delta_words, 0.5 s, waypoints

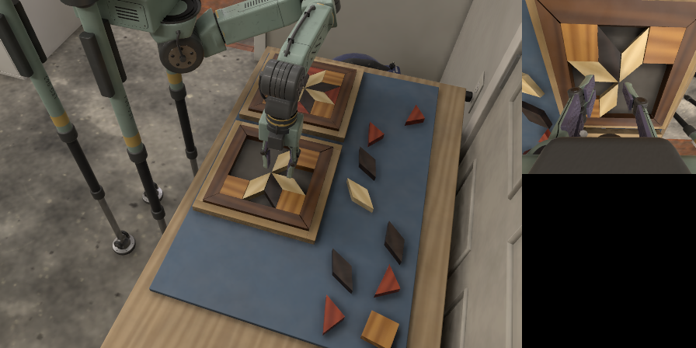R 40 794 641, 0 100 0, -96 0 29, 46. Base. Camera 878, 0 79 61, 100 0 0

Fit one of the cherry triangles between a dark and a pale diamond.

R right 174 down 1 away 98 ccw 4 B500500500
